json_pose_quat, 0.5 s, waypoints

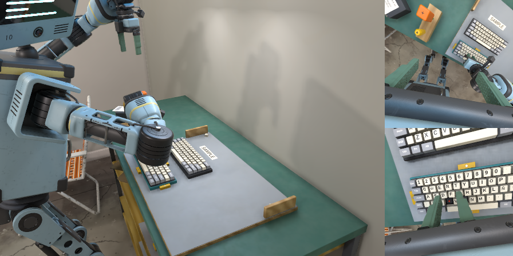R 361 -227 954, 18 3 -98, -24 -97 -8, 28. L 426 -70 1316, 0 0 -100, 0 -100 0, 110. Base. Camera -163 -1145 1516, 58 70 -43, 75 -66 -5
{"right": {"position": [0.361, -0.227, 0.954], "rotation": [0.028, -0.988, 0.124, -0.087], "gripper": 0.028}, "left": {"position": [0.426, -0.070, 1.316], "rotation": [0.001, 1.000, 0.001, 0.001], "gripper": 0.110}, "base": [0.000, 0.000, 0.000]}

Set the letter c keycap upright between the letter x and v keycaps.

{"right": {"position": [0.361, -0.228, 0.954]}, "base": [0.004, -0.003, 0.000]}
